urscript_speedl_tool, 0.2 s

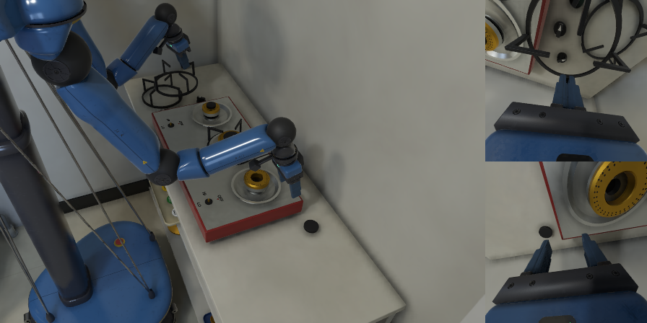R 170 865 830, 22 97 10, -40 0 92, 60. L -195 811 1410, 21 96 19, -64 -1 77, 4. Base. Camera 1007, 2 68 73, 100 -4 0

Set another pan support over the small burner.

speedl(in_tool([-0.096, -0.165, 0.111, 0.01, -0.03, -0.01]), a=5) # right
rq_move(93) # right
speedl(in_tool([-0.033, -0.248, -0.049, 0.32, -0.17, 1.10]), a=5) # left
rq_move(255) # left
set_base([0.000, 0.000, 0.00])
